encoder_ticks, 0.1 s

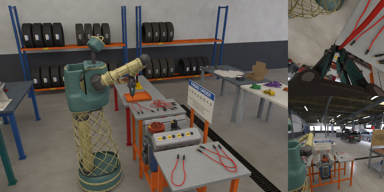R joints 116 6 60 121 -66 -88 -1, 468 21 226, -7 -57 -82, 97 14 -18, 15. Torso joints 823. Base. Camera -33 -2282 1128, 25 90 -37, 96 -27 -1
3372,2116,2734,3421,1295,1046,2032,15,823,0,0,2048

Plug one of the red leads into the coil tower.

3378,2217,2722,3451,1252,1071,1958,0,822,0,0,2048
